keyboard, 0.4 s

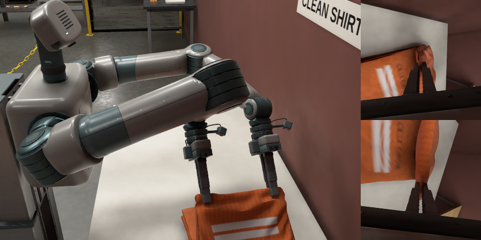R 70 706 809, 13 77 -63, 16 -64 -75, 7. L 273 712 846, 13 77 -62, 17 -64 -75, 8. Base. Camera 1733, 0 48 88, 100 1 0

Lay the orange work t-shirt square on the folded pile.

R> a2 f8 w8 x2 L> a2 f8 w9 x3
